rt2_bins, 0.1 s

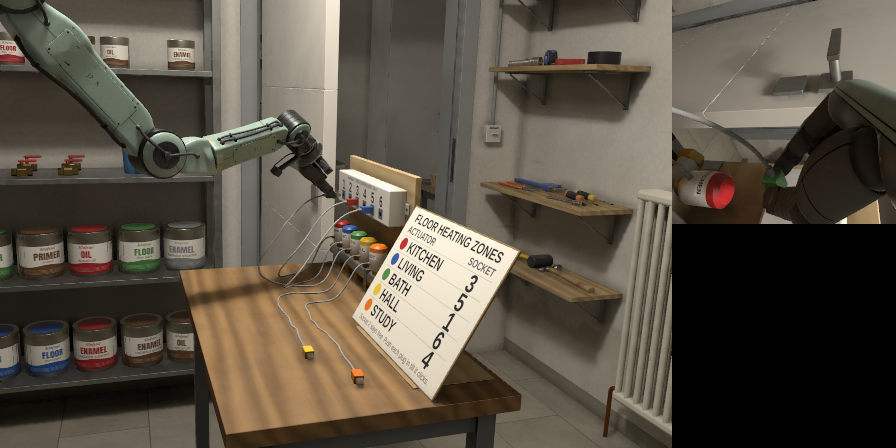R 857 -71 222, 59 -30 -75, 51 86 6, 4, tips 20 40 148, 21 73 150, 8 55 75, -13 51 68. Base. Camera -440 -1237 504, 74 64 -21, 66 -75 3

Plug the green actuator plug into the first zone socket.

0 130 127 128 128 128 128 255 128 128 128 128 128 128 128 128 128 128 128 128 128 128 128
